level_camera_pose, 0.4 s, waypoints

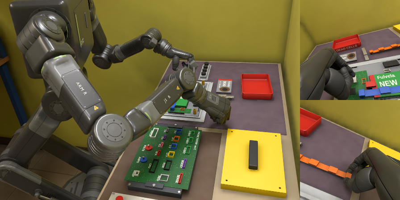R 175 622 847, 11 95 29, 95 -2 -30, 1, tips 14 34 124, 16 57 125, 6 43 68, -9 40 60, -20 38 54. L 100 582 1093, 21 88 -42, -97 25 4, 0, tips 21 -44 80, 17 -48 124, 6 -44 74, -10 -40 66, -22 -39 59. Base. Camera 636, -5 53 85, 100 10 0
R544656462511595529595498470001t500500500i500500500m500500500r500500500l500500500 L525646523521588458403525504000t500500500i500500500m500500500r500500500l500500500 B500500500

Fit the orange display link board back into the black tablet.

R536647468513592536596497471000t505522492i503479491 Lt500499499
